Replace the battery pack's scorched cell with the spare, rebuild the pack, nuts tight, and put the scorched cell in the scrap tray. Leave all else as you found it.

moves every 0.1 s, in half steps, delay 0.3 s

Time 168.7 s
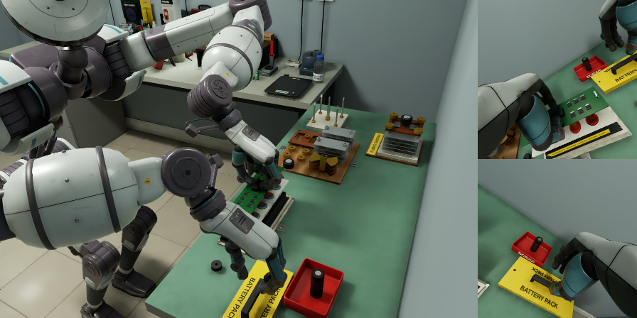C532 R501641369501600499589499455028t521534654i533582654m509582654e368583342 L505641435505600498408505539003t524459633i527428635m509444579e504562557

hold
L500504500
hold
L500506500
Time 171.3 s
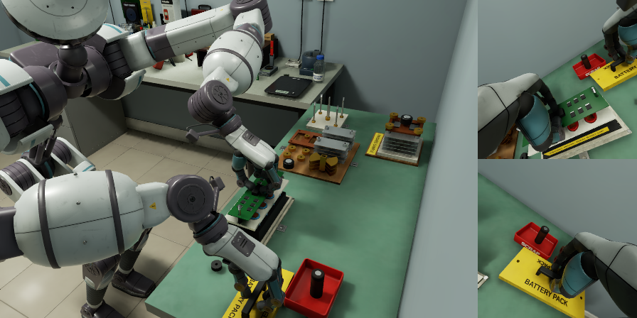C532 R502654368501600499590499455018t521539654i533578655m509577655e368588341 L505644435505600498408505539004t524460633i527427635m509444579e504563557

Ri500499499m500495500 Lt500508500i499491499m500501506
Rm500495500 Lt500506500i499493500m500500507
Rt500502499i500497499m500499499 Li499496500m500500507
Rt501507498i500494499m500498498 Lt499500500m500500507
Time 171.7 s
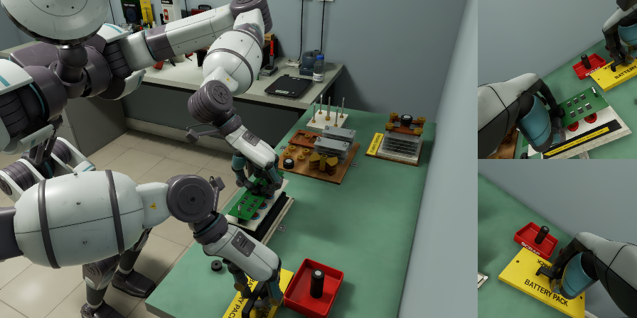C532 R502654368501600499589499455012t521538653i534570655m509571655e368588341 L505644435505600498408505539009t525463633i527423635m509444580e504563557

Rt501512497i499492499m500496498 Lm500501506
Rt501515496i498492498m500494497 Lm500501505
hold
R500492500 L500490500m500500501
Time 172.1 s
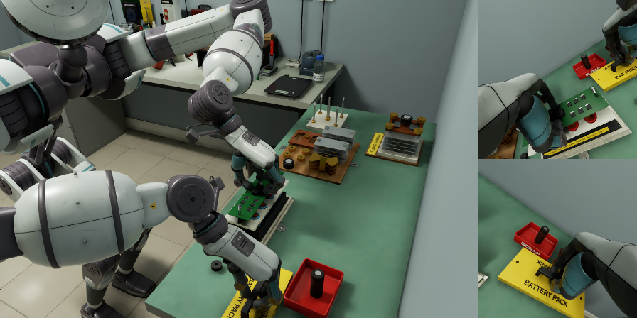C532 R502654368501600499589499455010t521538653i534569655m509570654e368588341 L505644435505600498408505539016t524468633i526418635m509445589e504563557

R500478500m499495498 L500470500
R500452500 L501444502t500499500e490468513
R498430501e496470502 L500422504e486460513
R498408501500502500500e497460503 L503422516500506500500e486462537
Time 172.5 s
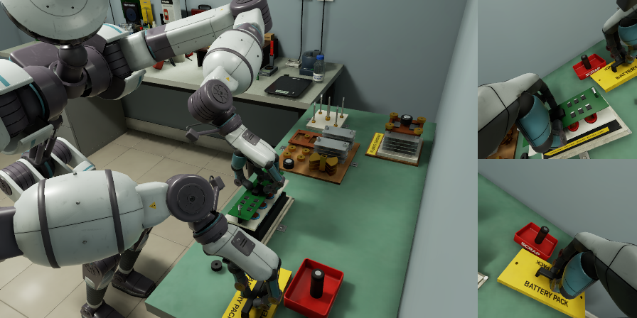C532 R502653368501600500589499455009t521539653i533568655m510569654e368588341 L505643435505600498408505539015t524467633i526418635m509446593e504563557

R500390500e500454504 L512440536500518500500t500499500
R503390512 L523470560501530502500
R509396529 L530488576502536504500
R513422549e530462513 L533500584502538504500e482530626
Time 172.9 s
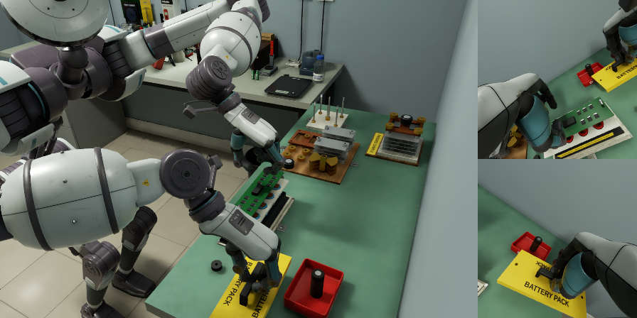C532 R501638368501600499589499455009t521539653i533568655m509570654e367583342 L506629437505600498409505542014t524467633i526418635m509446593e502557561

R519450566e540466515 L534502586502540504500e475532625
R520480579e547478516 L532502586502542504500e470534619
R522496584e552486518 L532500586502540504500e467534611
R524502583e553486520 L531502578502540504500e468536595
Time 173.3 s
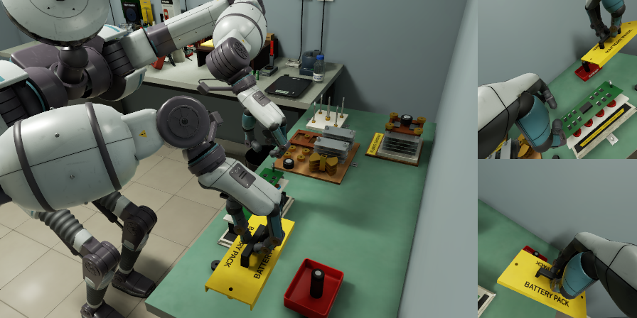C532 R503620375501600499589499455009t521539653i533568655m509570654e370575343 L511627452503600498423504563014t524466633i526418635m509446593e499559582

R524504583e556486523 L526506567502540504500e472532574
R522504582e554488524 L524524557502534504500
R522502582e555488526 L519548548501522502500
R522502584e559492528 L515566537501510502500
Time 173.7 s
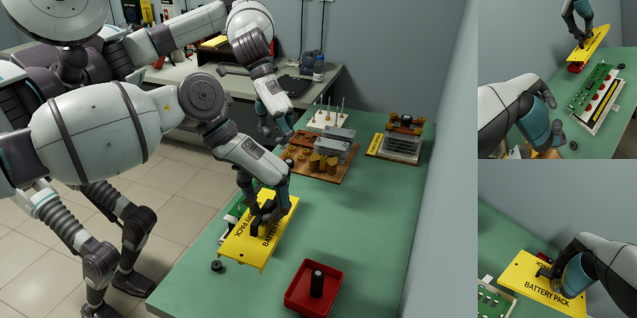C532 R508619392501600499589499455009t521539653i533568655m509570654e380571347 L518627469501600499444502583014t524466633i526418635m509446593e493566604

R525500585e560488532 L506560519
R522504584e559488533 L501544506
R522502582t503514497i499492497e558486536 L499520498
R518502575e553488535
